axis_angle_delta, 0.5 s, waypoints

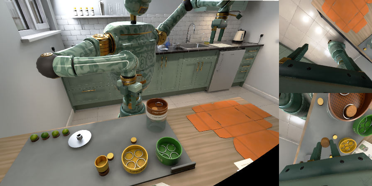R 370 -276 1007, 1 0 -100, 98 22 1, 28. L 424 392 1232, 0 0 -100, 0 -100 0, 110. Base. Camera 781 -557 1366, -66 55 -51, 64 77 -2

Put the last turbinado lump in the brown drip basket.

right position: 4.7 13.1 2.2; rotation: 0.08 0.02 1.00 6.6; gripper: 2.7
left position: 0.0 0.0 0.0; rotation: -0.99 0.13 0.00 0.1
base: 0.0 0.0 0.0
